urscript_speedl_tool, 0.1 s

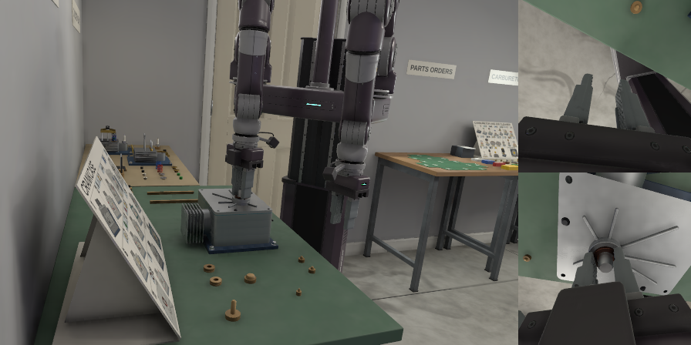R -22 294 1020, 0 100 1, -69 -1 72, 25. L 233 325 937, 0 100 0, -60 0 80, 32. Base. Camera 426, 2 23 97, 100 -8 0

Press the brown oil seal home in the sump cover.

speedl(in_tool([0.004, 0.003, -0.096, 0.01, 0.01, -0.04]), a=5) # right
rq_move(185) # right
speedl(in_tool([0.004, -0.004, 0.002, 0.00, 0.00, 0.00]), a=5) # left
rq_move(167) # left
set_base([0.000, 0.000, 0.00])
